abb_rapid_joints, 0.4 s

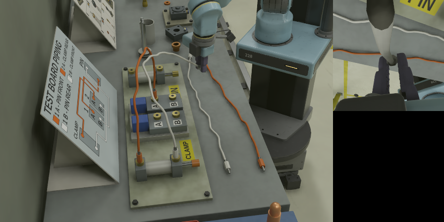R joints -16 39 -30 78 -4 78 -16, 646 -14 131, 3 -3 -100, -36 -93 1, 12. Torso joints 457. Base. Camera 1678 540 909, -64 -44 -63, -53 85 -5
MoveAbsJ [-16.3,39.0,-29.5,78.4,-3.5,77.8,-15.5], vmax, fine, tool0;
g_MoveTo 12.4;
Set_torso [456.8];
Set_base [0.0,0.0,0.0];

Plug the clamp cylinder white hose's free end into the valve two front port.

MoveAbsJ [-23.5,40.5,-38.5,82.7,4.9,44.7,5.8], vmax, fine, tool0;
g_MoveTo 0.0;
